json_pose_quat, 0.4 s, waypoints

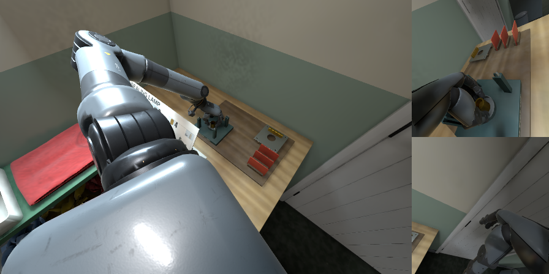R 602 1 560, 0 0 -100, 100 0 0, 96, tips 17 -13 122, 29 106 123, 6 107 125, -18 107 121. L 393 503 57, 0 0 -100, -89 46 0, 29, tips 17 -24 123, 26 -69 125, 6 -70 125, -13 -40 67. Base. Head 59 55. Camera 87 61 696, 30 49 -82, 86 -51 0
{"right": {"position": [0.602, 0.001, 0.560], "rotation": [0.000, -0.707, -0.707, 0.000], "gripper": 0.096, "thumb": [0.017, -0.013, 0.122], "index": [0.029, 0.106, 0.123], "middle": [0.006, 0.107, 0.125], "ring": [-0.018, 0.107, 0.121]}, "left": {"position": [0.393, 0.503, 0.057], "rotation": [0.002, 0.520, -0.854, -0.001], "gripper": 0.029, "thumb": [0.017, -0.024, 0.123], "index": [0.026, -0.069, 0.125], "middle": [0.006, -0.070, 0.125], "ring": [-0.013, -0.040, 0.067]}, "base": [0.000, 0.000, 0.000], "head": [1.030, 0.959]}

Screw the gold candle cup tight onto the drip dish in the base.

{"left": {"rotation": [0.002, 0.519, -0.855, -0.001], "gripper": 0.022, "thumb": [0.017, -0.029, 0.123], "index": [0.026, -0.064, 0.125], "middle": [0.006, -0.065, 0.125], "ring": [-0.013, -0.040, 0.066]}, "head": [1.030, 0.958]}
